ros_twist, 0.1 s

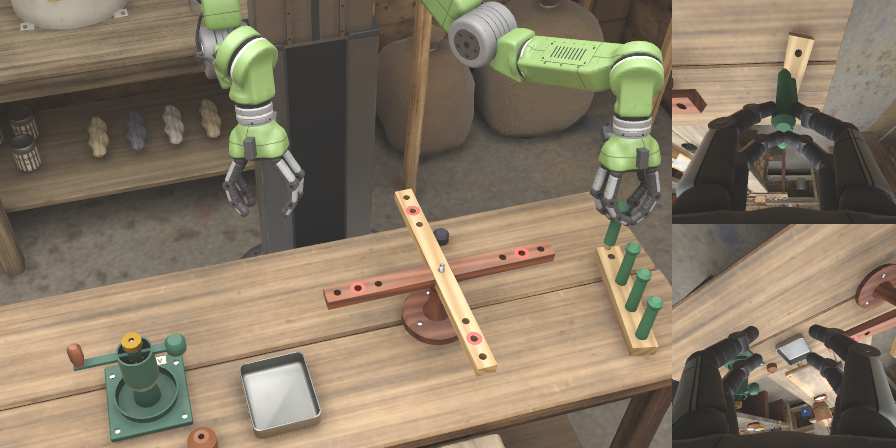R 381 -197 1002, 34 0 -94, 43 89 15, 55, tips 19 -35 146, 18 36 147, -18 35 146, -18 -35 147. L 532 392 967, 36 -2 -93, 7 100 0, 13, tips 18 14 146, 18 -15 146, -18 -6 143, -18 6 143. Base. Camera 1383 -349 2003, -67 18 -72, 26 97 0

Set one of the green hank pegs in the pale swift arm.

right_twist: {linear: {x: 0.000, y: 0.000, z: 0.000}, angular: {x: 0.00, y: 0.00, z: 0.00}}
right_gripper: {position: 0.055}
right_thumb: {thumb_x: 0.000, thumb_y: 0.000, thumb_z: 0.000}
right_index: {index_x: 0.000, index_y: 0.000, index_z: 0.000}
right_middle: {middle_x: 0.000, middle_y: 0.000, middle_z: 0.000}
right_ring: {ring_x: 0.000, ring_y: 0.000, ring_z: 0.000}
left_twist: {linear: {x: 0.095, y: -0.184, z: 0.120}, angular: {x: 0.01, y: 0.01, z: -0.09}}
left_gripper: {position: 0.000}
left_thumb: {thumb_x: 0.000, thumb_y: 0.000, thumb_z: 0.000}
left_index: {index_x: 0.000, index_y: 0.000, index_z: 0.000}
left_middle: {middle_x: 0.000, middle_y: 0.000, middle_z: 0.000}
left_ring: {ring_x: 0.000, ring_y: 0.000, ring_z: 0.000}
cmd_vel: {linear: {x: 0.000, y: 0.000}, angular: {z: 0.00}}
